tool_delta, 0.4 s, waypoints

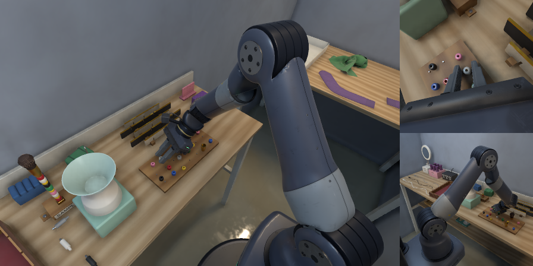R -84 628 456, -59 74 -31, -48 -1 88, 23. Base. Camera 659, 6 73 68, 100 -8 0

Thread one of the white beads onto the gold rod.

R498500503500500500487 B500500500
